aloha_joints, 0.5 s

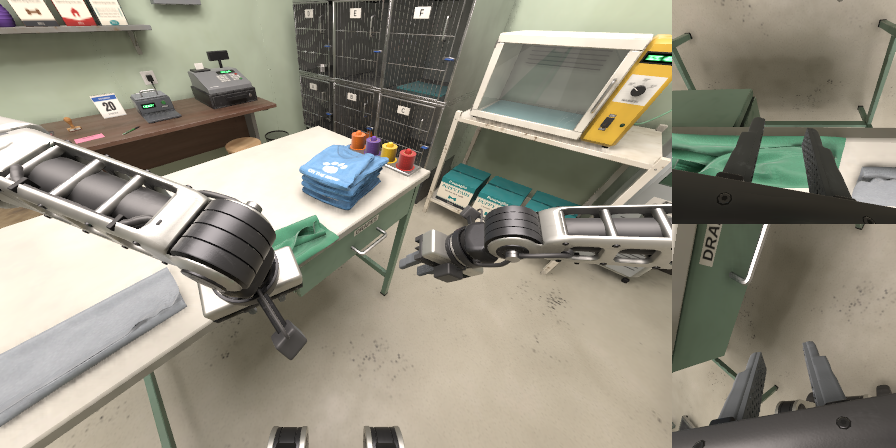R joints 98 61 -121 124 -115 40 82, 417 -169 841, 35 36 -86, -9 -90 -42, 36. L joints 101 32 -104 140 77 -89 135, 305 113 905, 28 11 -95, -44 90 -2, 37. Torso joints 364. Base. Head 0 43. Camera 123 0 1243, 73 0 -68, 0 -100 0
[1.771, 0.563, -1.815, 2.442, 1.339, -1.550, 2.348, 0.33, 1.717, 1.069, -2.111, 2.167, -2.000, 0.699, 1.436, 0.33, 0.364, 0.000, 0.000, 0.000, -0.001, 0.749]

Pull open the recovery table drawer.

[1.789, 0.805, -1.798, 2.389, 1.426, -1.516, 2.152, 0.33, 1.480, 1.042, -1.997, 1.973, -2.163, 0.426, 1.688, 0.33, 0.364, 0.000, 0.000, 0.000, 0.000, 0.747]
